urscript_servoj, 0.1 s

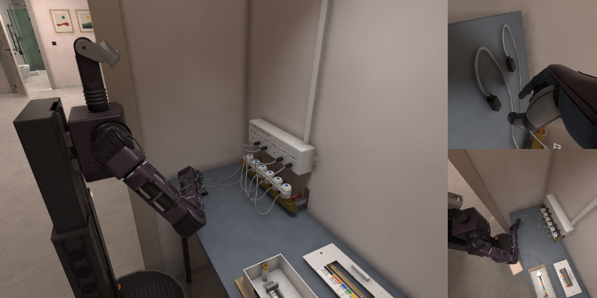R joints 35 29 -76 115 15 -47 -21, 408 71 54, 64 5 -76, -8 100 0, 15, tips 13 20 104, 13 58 105, 5 36 62, -8 34 55, -18 33 50. Torso joints 698. Base. Camera 85 -904 746, 37 82 -44, 91 -42 -2
servoj([0.6121, 0.5009, -1.3316, 2.0019, 0.2600, -0.8269, -0.3681])
rq_move(208)
set_thumb([0.013, 0.020, 0.104])
set_index([0.013, 0.058, 0.105])
set_middle([0.005, 0.036, 0.062])
set_ring([-0.008, 0.034, 0.055])
set_little([-0.018, 0.033, 0.050])
set_torso([0.698])
set_base([0.000, 0.000, 0.0000])

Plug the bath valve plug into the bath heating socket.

servoj([0.5961, 0.4949, -1.3458, 1.9438, 0.2484, -0.7733, -0.3842])
set_little([-0.018, 0.033, 0.049])
set_base([0.000, 0.000, -0.0002])
